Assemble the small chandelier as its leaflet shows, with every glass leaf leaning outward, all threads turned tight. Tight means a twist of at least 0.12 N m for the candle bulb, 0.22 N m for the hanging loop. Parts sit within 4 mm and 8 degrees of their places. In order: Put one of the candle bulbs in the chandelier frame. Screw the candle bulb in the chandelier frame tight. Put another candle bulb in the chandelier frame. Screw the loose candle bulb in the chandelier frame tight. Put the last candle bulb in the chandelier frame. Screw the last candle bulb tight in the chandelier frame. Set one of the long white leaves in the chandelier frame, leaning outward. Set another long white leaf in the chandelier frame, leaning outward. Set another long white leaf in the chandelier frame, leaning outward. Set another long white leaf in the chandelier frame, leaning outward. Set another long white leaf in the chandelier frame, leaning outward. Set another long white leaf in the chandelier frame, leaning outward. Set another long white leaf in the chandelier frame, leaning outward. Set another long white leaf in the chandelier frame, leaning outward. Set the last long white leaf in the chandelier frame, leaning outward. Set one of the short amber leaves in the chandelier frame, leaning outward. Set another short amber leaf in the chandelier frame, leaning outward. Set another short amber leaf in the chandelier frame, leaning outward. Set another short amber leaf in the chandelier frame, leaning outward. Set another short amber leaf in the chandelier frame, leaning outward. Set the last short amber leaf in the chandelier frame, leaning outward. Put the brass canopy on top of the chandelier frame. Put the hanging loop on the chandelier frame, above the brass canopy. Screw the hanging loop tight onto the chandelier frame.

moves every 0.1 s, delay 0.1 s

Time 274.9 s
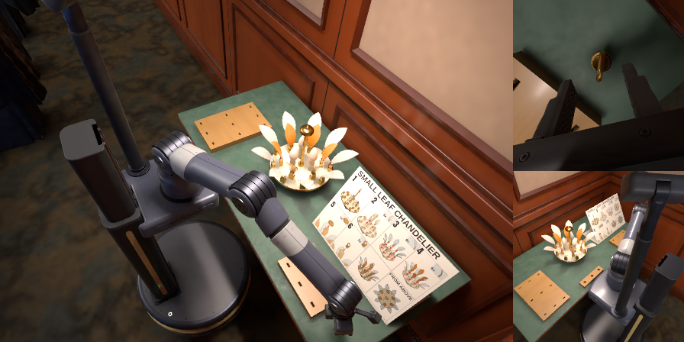C551 R569763317517599499494500400048e502671370

R502527499499501500500
R502528500
R502525500
R501520500
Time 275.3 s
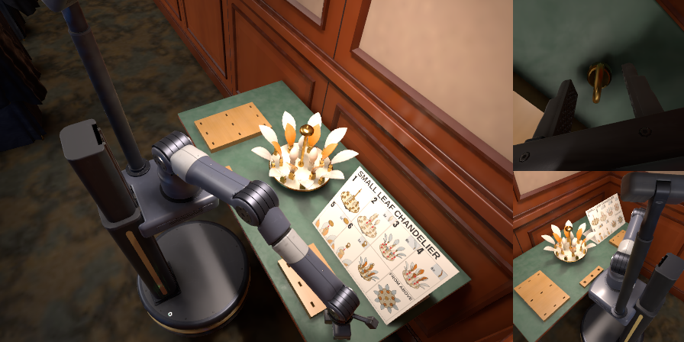C551 R570775317517599499493500400048e504680369

R501511501
R500503501
hold
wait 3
R499499500
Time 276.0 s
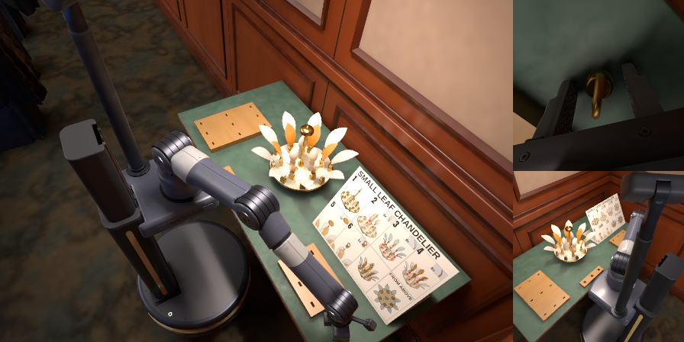C551 R570778317517599498493500400048e504682368

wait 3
R499499500500500500462
hold
hold
R500499501
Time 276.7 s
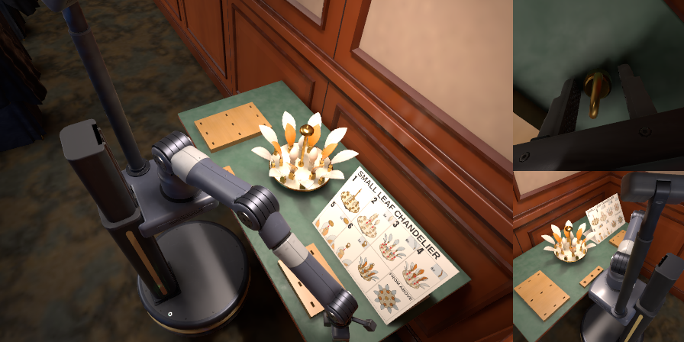C551 R570778317517599498493500400033e504683368

hold
hold
R499492501
R499479501
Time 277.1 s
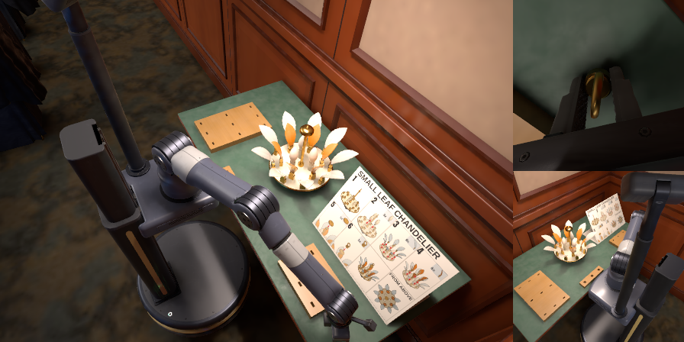C551 R570778317517599499493500400025e504682368

R499467509500495499500
R497464524500486500500
R496466539500477500500
R495470551501470500500
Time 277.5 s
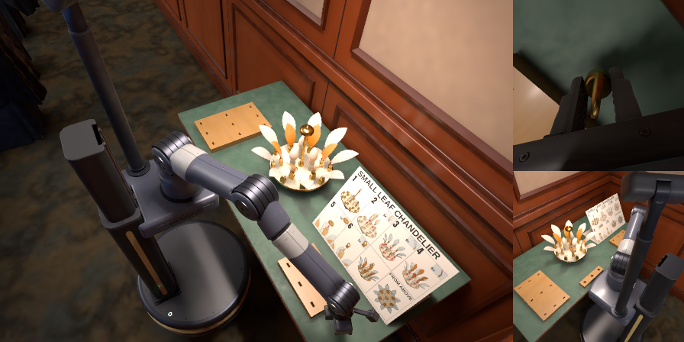C551 R569765324518598500507499400025e503665373

R494473556501467501500
R494475557500467501500
R494475558500466500500
R493475557501466500500
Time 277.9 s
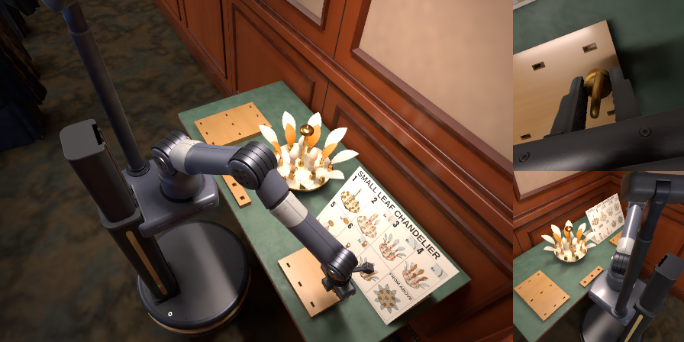C551 R567754347515599508553499415025e501648385

R493474558501466501500
R493474557501466501500
R493474557501465500500
R493475556501466500500
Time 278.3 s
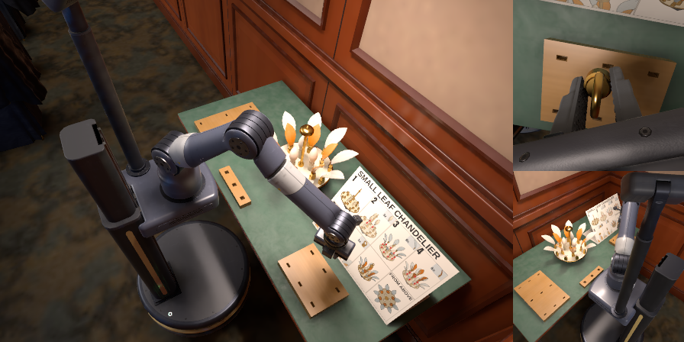C551 R564743372508599515588500452025e498636398

R493474557500466500500
R493475556500466500500
R493475556501466501500
R493475554501467501500
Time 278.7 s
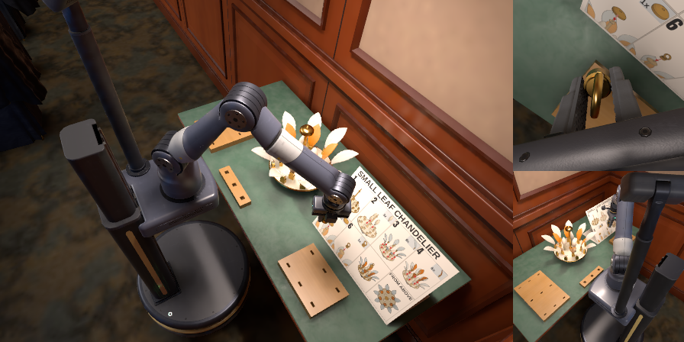C551 R561732397500599517600500503025e494627411

R493475554500467500500
R493475554500467500500
R493475555501466500500
R494475554501467500500
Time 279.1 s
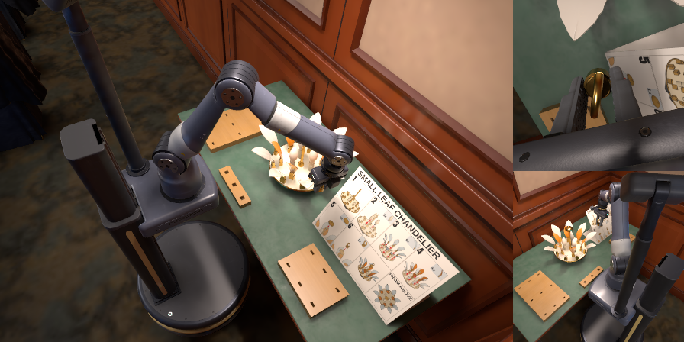C551 R558722421491599514586500551025e490622423

R494474555501466500500
R494475553500467500500
R494475553500467500500
R493475553501467501500
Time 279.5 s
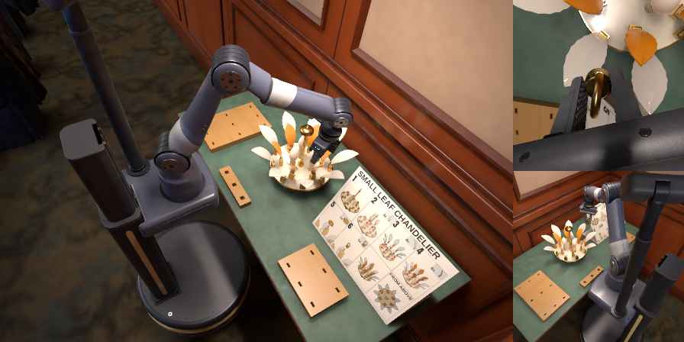C551 R555711444485599508550500587025e487619435

R494475553501467501500
R494476552500467500500
R495481546500471500500
R496490534501479500500
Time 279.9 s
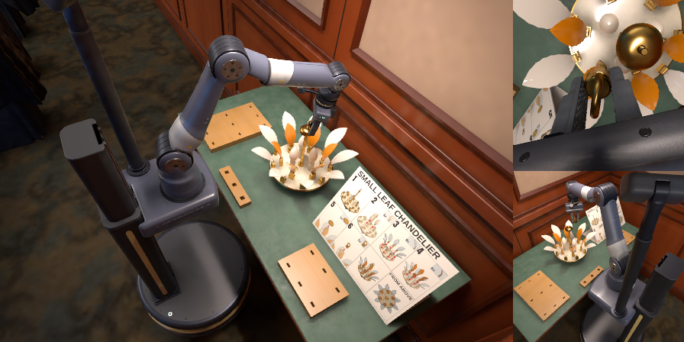C551 R553700468483598500501501600025e486620445

R498496519501487500500
R498499507
hold
hold
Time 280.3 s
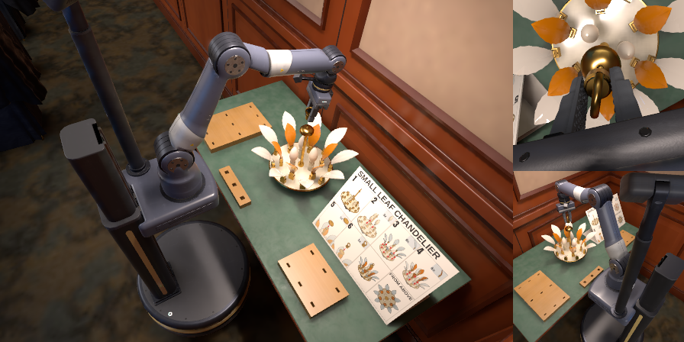C551 R552699475483598497485500599025e486621447

R500499499
R500505499
R499516499501499500500
R498520499
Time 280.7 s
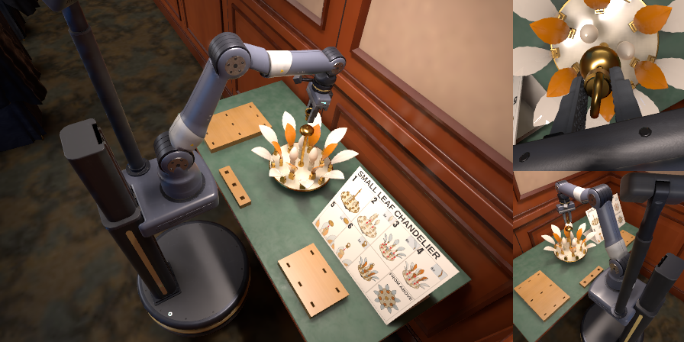C551 R552702475483598498485499599025e487621448

R498515499
R499511499
R499510500
R499508500
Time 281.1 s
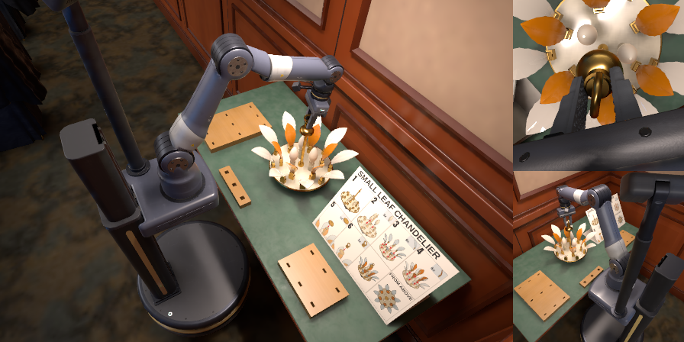C551 R552708475483599498484499599025e488622448

hold
hold
R498502500501510500500
R498502500501521500500
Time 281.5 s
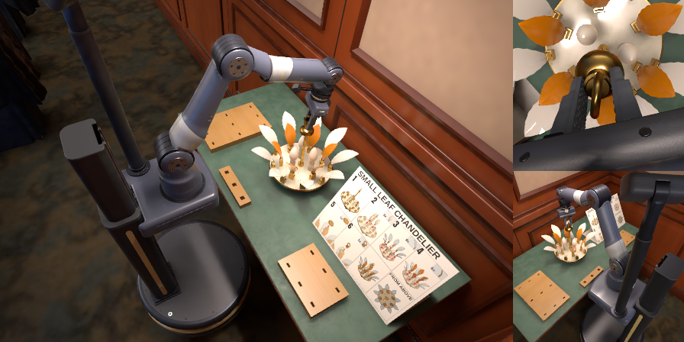C551 R552709475483599499490499600025e488622448

R498502500500533500500
R498502500500543500500
R498502500500549500500
R499501500500553501500
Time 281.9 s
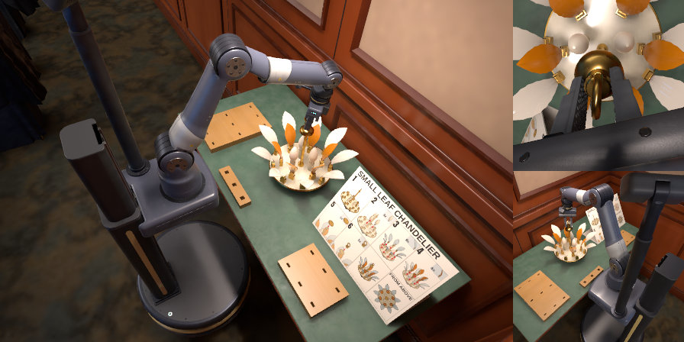C551 R552709475486599509548499588025e486620445

R499501500501554501500
R499501499501554500500
R498501499500555500500
R498501499500555500500
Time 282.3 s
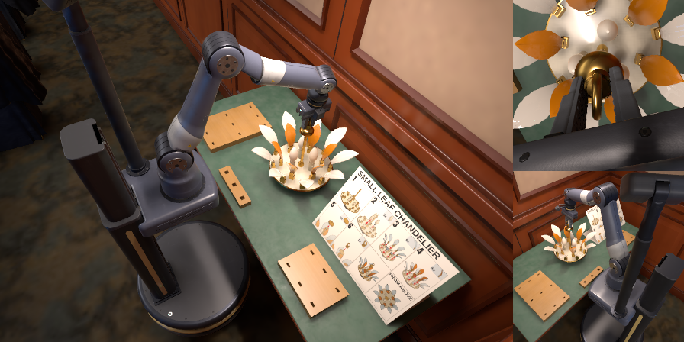C551 R552709475497598517597498525025e481617443

R498501499501554500500
R498501499501554500500
R498501499500554501500
R497501499500553501500
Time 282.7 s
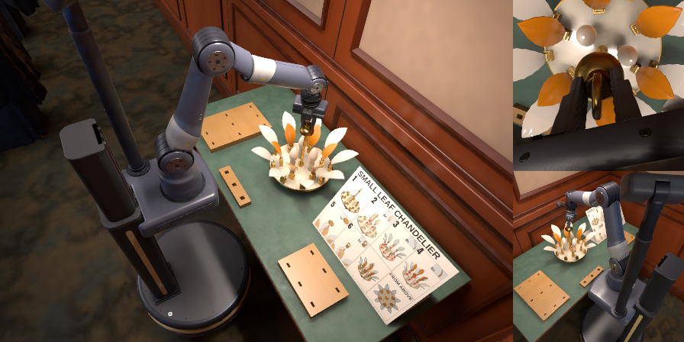C551 R553709475511598515585499447025e475614442

R497501499500552500500
R497501499500552501500
R497501499500551501500
R496501499501552500500
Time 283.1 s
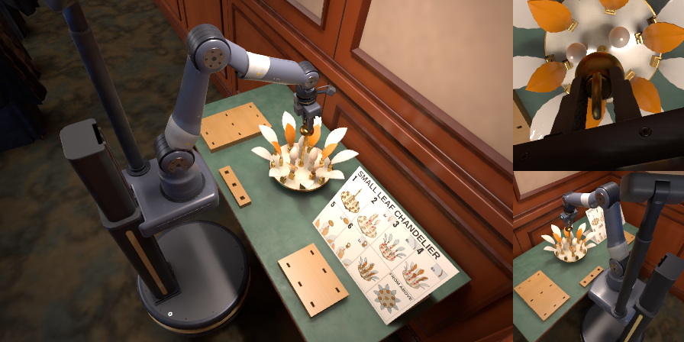C551 R553709475518598503524499403025e473613444

R496501500501553500500
R496501500500554501500
R496501500501554501500
R496501500501554501500
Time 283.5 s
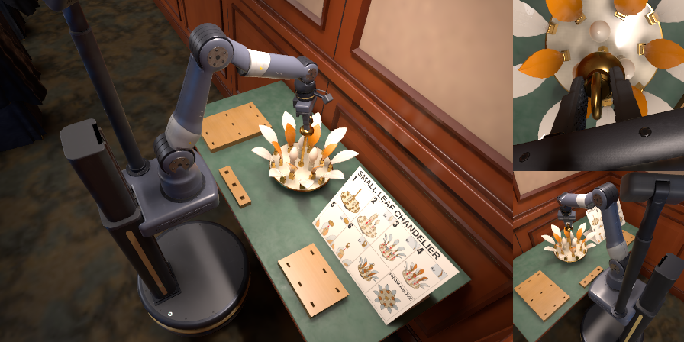C551 R553709475516598490447500415025e475615447

R497501501501554501500
R497501501501554501500
R497501501501555500500
R497501501501554500500
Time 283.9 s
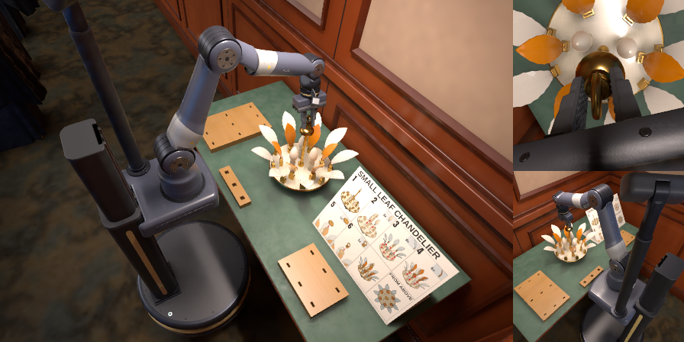C551 R552709475503598482402500481025e481619451

R497501501501555500500
R498501501501554500500
R498501501501552500500
R498501501501547500500
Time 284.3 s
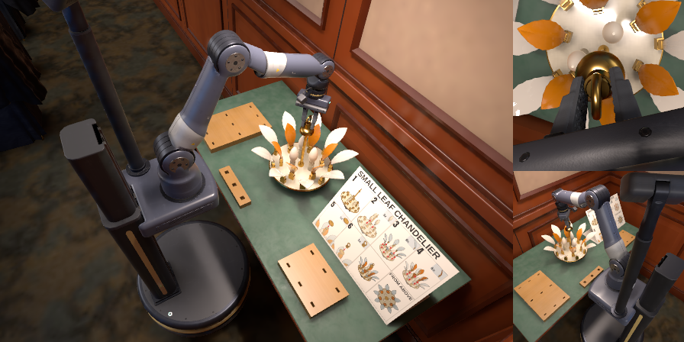C551 R552709475490598486418500557025e486622451

R498501501501538500500
R499501501501528500500
R499501501501515500500
R499501501501505500523
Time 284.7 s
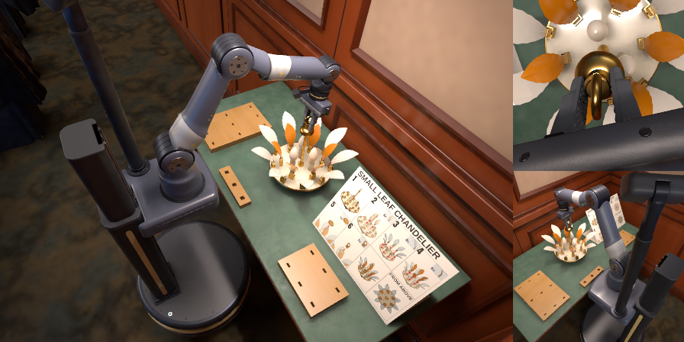C551 R552709475485599492448499585025e488623450

R499500501
R499499500
R499497499
R499498499500498500500
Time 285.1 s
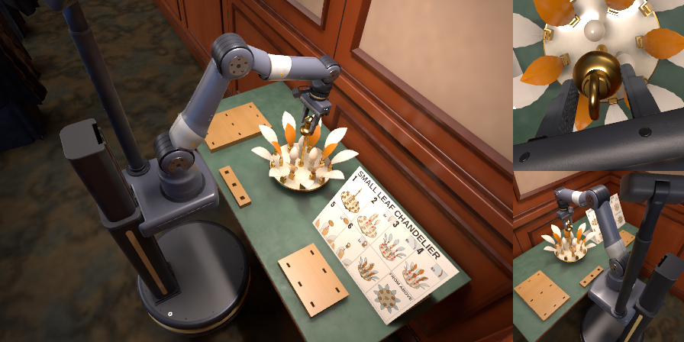C551 R552709475485599492448499586048e488622450

R499499499500490499500
R499500499500480499500
R499499500501468499500
R500499500502458499500
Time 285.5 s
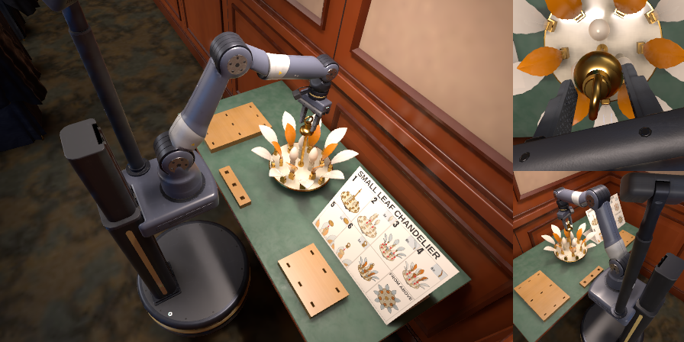C551 R552709475489599489426499567048e486622450

R500499499502451499500
R499500499502448499500
R499500500502446499500
R500499499503446500500
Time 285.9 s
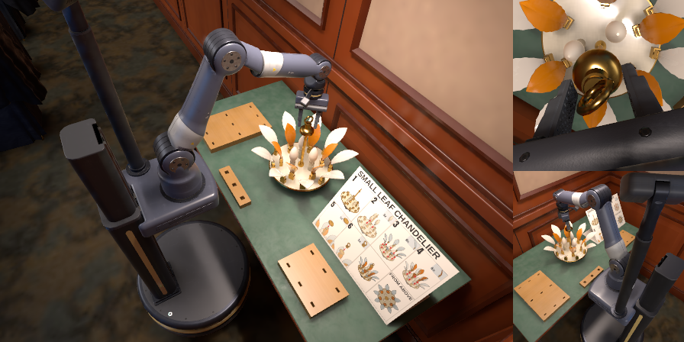C551 R552709475500599487400500496048e481619450

R500499499503447501500
R500499499502447501500
R499500500501446501500
R499500499501446502500
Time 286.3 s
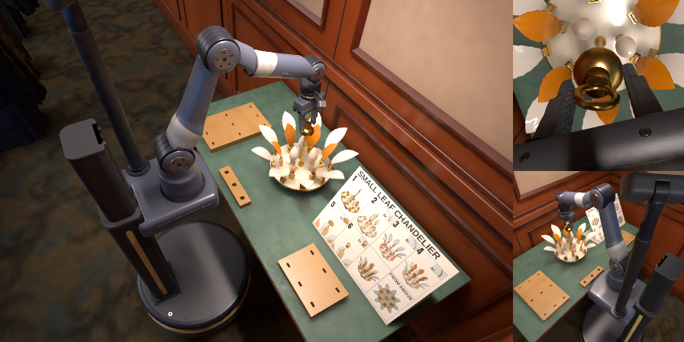C551 R552709475507600493434500425048e478616447

R499500499501447502500
R500499499501446502500
R500499500500448503500
R500500500500448503500
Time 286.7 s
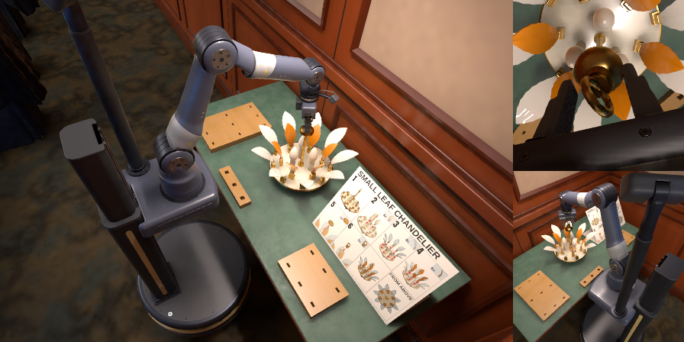C551 R552709475506600500509499400048e478616446

R499500500499449502500
R499500498499449502500
R499500499498449502500
R500500499498448501500
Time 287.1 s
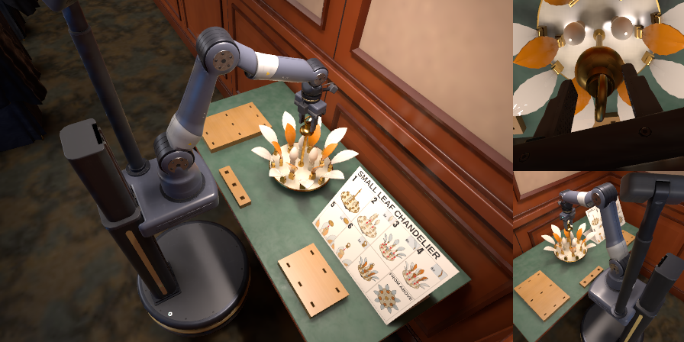C551 R552709475502600501576499435048e479617446

R499499500499446501500
R499499499499447501500
R499499499499446500500
R500499500500446499500
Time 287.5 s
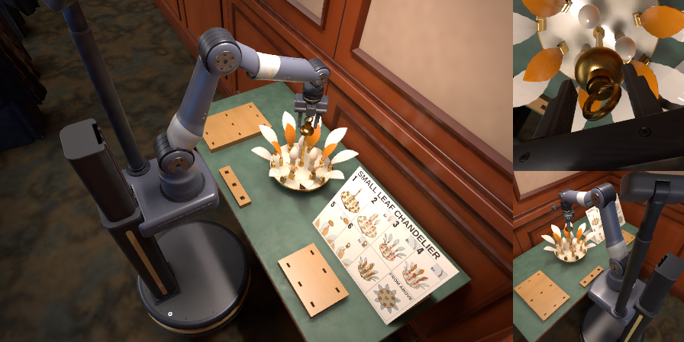C551 R552709475501600501599499511048e480617446

R500499500500447499500
R499500499500446500500
R499500499500446500500
R500499499500447500500
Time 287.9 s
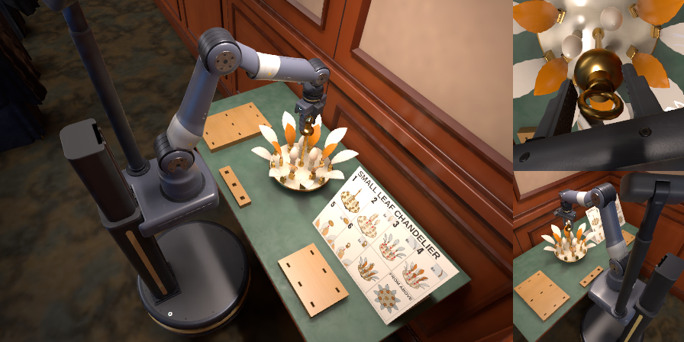C551 R552710475501600501561499580048e480617446

R500499499500449500500
R499500499500453500500
R499500499500463500500
R499499499500474499462
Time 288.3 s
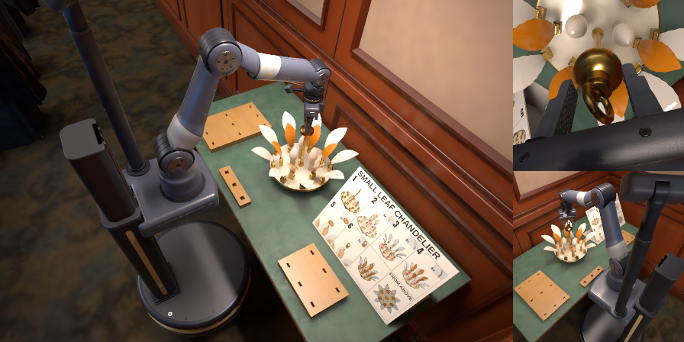C551 R552709475500600501496499600048e480617446

R499499500500486499500
hold
hold
R500500499
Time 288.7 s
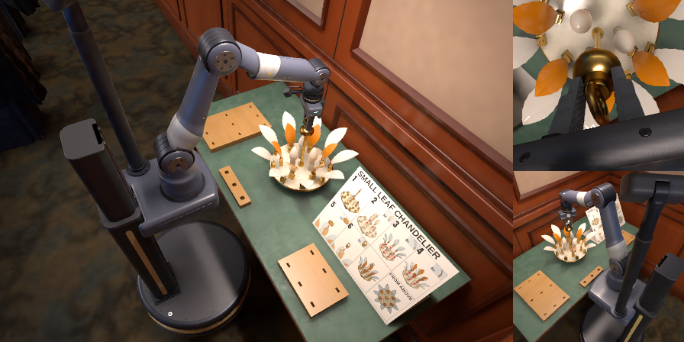C551 R552709475501600501484499599026e480617446

hold
hold
hold
R500500500500510500500
R500500500500521500500
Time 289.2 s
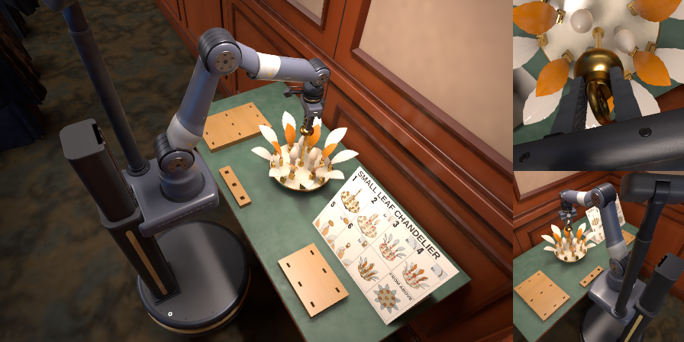C551 R552709475501600501490499599025e480617446

R500500500501533500500
R500500500501542500500
R500500500501548500500
R500500500501552500500
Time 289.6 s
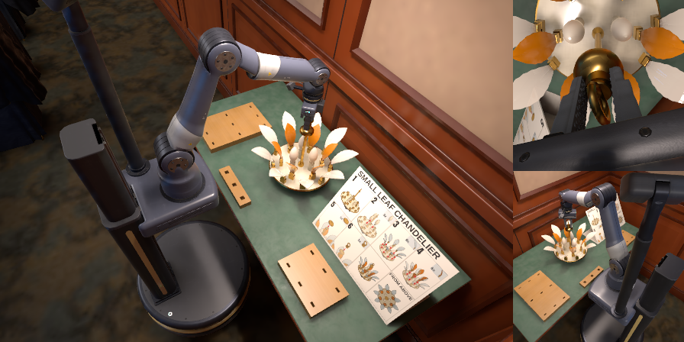C551 R552709475501600501547499588025e480617446

R499500499500553500500
R499500499500553500500
R499500499501554500500
R499500498501553500500
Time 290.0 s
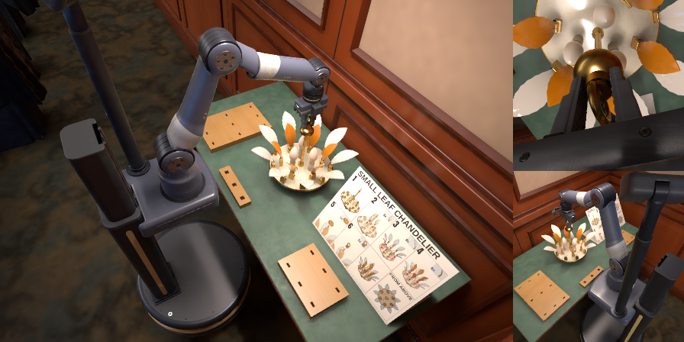C551 R552709476501600501597499526025e480617446

R498500498500553500500
R498500498500553500500
R497500498500554500500
R497500498500553500500
